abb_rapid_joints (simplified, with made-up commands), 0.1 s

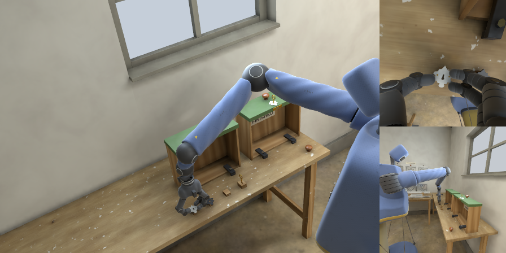R joints 107 -12 -118 83 -60 20 -72, 694 301 24, 0 0 -100, -20 -98 0, 27, tips 0 -27 158, 15 22 160, -15 23 160. Torso joints 543. Base. Camera -236 947 1268, 65 -50 -57, -68 -72 -15
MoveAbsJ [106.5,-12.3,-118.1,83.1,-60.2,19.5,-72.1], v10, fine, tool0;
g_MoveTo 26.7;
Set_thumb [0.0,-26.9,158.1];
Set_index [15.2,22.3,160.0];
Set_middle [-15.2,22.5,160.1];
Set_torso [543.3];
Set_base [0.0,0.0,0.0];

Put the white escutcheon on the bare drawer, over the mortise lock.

MoveAbsJ [107.8,-12.0,-117.2,83.5,-61.0,20.5,-72.1], v100, fine, tool0;
g_MoveTo 11.9;
Set_thumb [0.0,-23.8,157.0];
Set_index [15.2,19.5,159.2];
Set_middle [-15.2,19.9,159.3];
Set_base [-0.1,-0.1,0.0];
